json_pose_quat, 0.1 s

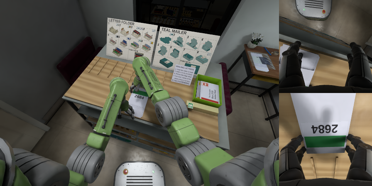R 592 -9 31, 0 0 -100, 30 95 0, 115, tips 18 -67 147, 18 65 146, -18 65 147, -18 -66 146. L 413 113 41, -9 8 -99, -4 100 8, 126, tips 18 74 147, 18 -74 147, -18 -76 146, -18 74 147. Base. Head 0 55. Camera 104 1 717, 57 0 -82, 0 -100 0
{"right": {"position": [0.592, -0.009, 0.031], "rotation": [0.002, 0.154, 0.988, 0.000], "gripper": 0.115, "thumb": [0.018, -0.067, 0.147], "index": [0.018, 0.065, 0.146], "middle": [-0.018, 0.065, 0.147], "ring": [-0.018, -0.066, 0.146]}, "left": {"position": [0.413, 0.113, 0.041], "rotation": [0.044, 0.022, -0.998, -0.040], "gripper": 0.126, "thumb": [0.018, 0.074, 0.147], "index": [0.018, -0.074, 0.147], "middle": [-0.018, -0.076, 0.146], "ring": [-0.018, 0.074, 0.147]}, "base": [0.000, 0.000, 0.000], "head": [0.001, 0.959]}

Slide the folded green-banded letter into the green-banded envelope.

{"right": {"position": [0.592, -0.009, 0.030], "rotation": [0.000, 0.154, 0.988, 0.000], "gripper": 0.100, "thumb": [0.018, -0.056, 0.149], "index": [0.018, 0.047, 0.149], "middle": [-0.018, 0.050, 0.150], "ring": [-0.018, -0.048, 0.149]}, "left": {"position": [0.424, 0.107, 0.040], "rotation": [0.046, 0.070, -0.996, -0.042], "thumb": [0.018, 0.073, 0.147], "middle": [-0.018, -0.074, 0.147]}}
